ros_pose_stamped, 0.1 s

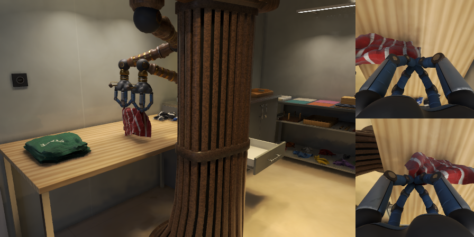R 468 96 1013, -1 5 -100, 84 -54 -4, 9, tips 0 -16 174, 12 -2 172, -1 13 172, -13 -1 171. L 669 137 1014, -1 5 -100, 54 84 4, 2, tips 0 13 173, 10 2 171, 1 -8 171, -10 0 171. Base. Camera -989 799 1319, 81 -54 -22, -56 -83 0
right_pose: {position: {x: 0.4685, y: 0.0957, z: 1.0128}, orientation: {x: -0.878, y: -0.477, z: -0.007, w: 0.025}}
right_gripper: {position: 0.0093}
right_thumb: {thumb_x: 0.0000, thumb_y: -0.0164, thumb_z: 0.1743}
right_index: {index_x: 0.0119, index_y: -0.0019, index_z: 0.1719}
right_middle: {middle_x: -0.0005, middle_y: 0.0126, middle_z: 0.1716}
right_ring: {ring_x: -0.0126, ring_y: -0.0009, ring_z: 0.1715}
left_pose: {position: {x: 0.6685, y: 0.1370, z: 1.0138}, orientation: {x: -0.283, y: -0.959, z: -0.024, w: 0.012}}
left_gripper: {position: 0.0020}
left_thumb: {thumb_x: 0.0000, thumb_y: 0.0131, thumb_z: 0.1733}
left_index: {index_x: 0.0098, index_y: 0.0016, index_z: 0.1709}
left_middle: {middle_x: 0.0007, middle_y: -0.0085, middle_z: 0.1706}
left_ring: {ring_x: -0.0098, ring_y: 0.0000, ring_z: 0.1709}
base: {forward: 0.0000, left: 0.0000, turn_left: 0.000}

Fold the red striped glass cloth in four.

right_pose: {position: {x: 0.4685, y: 0.0956, z: 1.0129}, orientation: {x: -0.878, y: -0.477, z: -0.007, w: 0.025}}
right_gripper: {position: 0.0000}
right_thumb: {thumb_x: 0.0000, thumb_y: 0.0055, thumb_z: 0.1591}
right_index: {index_x: -0.0161, index_y: 0.0001, index_z: 0.1497}
right_middle: {middle_x: 0.0004, middle_y: -0.0154, middle_z: 0.1503}
right_ring: {ring_x: 0.0163, ring_y: 0.0001, ring_z: 0.1504}
left_pose: {position: {x: 0.6686, y: 0.1369, z: 1.0138}, orientation: {x: -0.283, y: -0.959, z: -0.024, w: 0.012}}
left_gripper: {position: 0.0000}
left_thumb: {thumb_x: 0.0000, thumb_y: -0.0065, thumb_z: 0.1592}
left_index: {index_x: -0.0171, index_y: -0.0003, index_z: 0.1497}
left_middle: {middle_x: -0.0004, middle_y: 0.0169, middle_z: 0.1506}
left_ring: {ring_x: 0.0171, ring_y: 0.0001, ring_z: 0.1505}
